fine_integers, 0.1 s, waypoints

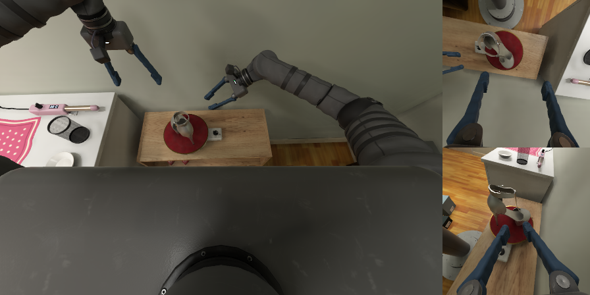R 496 46 250, -17 80 -58, 89 37 25, 32. L 469 279 399, 0 0 -100, -3 100 0, 124. Camera 76 0 780, 36 0 -93, 0 -100 0
49556,4586,25012,-11731,-20329,-8986,3200,46913,27947,39853,-535,31400,-22,12400

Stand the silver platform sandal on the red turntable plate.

50148,1783,25772,-11695,-20306,-8926,3200,46914,27951,39847,-536,31407,-5,12400
